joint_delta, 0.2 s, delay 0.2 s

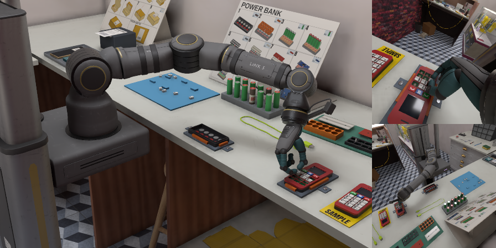R joints 17 82 -77 58 40 78 127, 332 -475 28, 10 -41 -91, -99 7 -14, 0, tips 15 29 90, 15 47 92, 6 37 58. Torso joints 506. Base. Camera -500 -1088 640, 57 70 -44, 78 -63 0

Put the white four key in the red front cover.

R496500502505501491493499t500503499i500497498m500500500 B500500500
